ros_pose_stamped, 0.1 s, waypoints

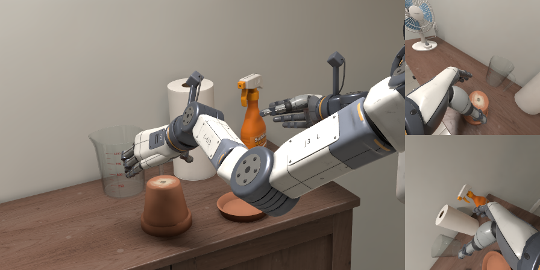R 401 -388 1005, 97 10 -20, 5 -97 -25, 96, tips 15 -12 123, 21 106 124, 4 106 125, -13 107 122, -28 104 102. L 577 -163 970, 17 -64 -75, -97 -25 -1, 96, tips 15 12 123, 21 -106 124, 4 -106 125, -13 -107 122, -28 -104 102. Camera 58 988 1534, 32 -87 -38, -94 -32 -5
right_pose: {position: {x: 0.4009, y: -0.3885, z: 1.0051}, orientation: {x: -0.772, y: 0.061, z: -0.622, w: 0.114}}
right_gripper: {position: 0.0960}
right_thumb: {thumb_x: 0.0149, thumb_y: -0.0120, thumb_z: 0.1231}
right_index: {index_x: 0.0211, index_y: 0.1056, index_z: 0.1242}
right_middle: {middle_x: 0.0039, middle_y: 0.1063, middle_z: 0.1253}
right_ring: {ring_x: -0.0125, ring_y: 0.1067, ring_z: 0.1216}
right_little: {little_x: -0.0281, little_y: 0.1044, little_z: 0.1022}
left_pose: {position: {x: 0.5775, y: -0.1631, z: 0.9698}, orientation: {x: 0.739, y: -0.572, z: 0.284, w: 0.216}}
left_gripper: {position: 0.0960}
left_thumb: {thumb_x: 0.0150, thumb_y: 0.0120, thumb_z: 0.1231}
left_index: {index_x: 0.0211, index_y: -0.1057, index_z: 0.1242}
left_middle: {middle_x: 0.0040, middle_y: -0.1062, middle_z: 0.1253}
left_ring: {ring_x: -0.0126, ring_y: -0.1069, ring_z: 0.1215}
left_little: {little_x: -0.0282, little_y: -0.1044, little_z: 0.1022}

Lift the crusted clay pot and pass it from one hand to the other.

right_pose: {position: {x: 0.4011, y: -0.3883, z: 0.9891}, orientation: {x: -0.773, y: 0.060, z: -0.621, w: 0.115}}
left_pose: {position: {x: 0.5775, y: -0.1629, z: 0.9538}, orientation: {x: 0.739, y: -0.571, z: 0.285, w: 0.216}}
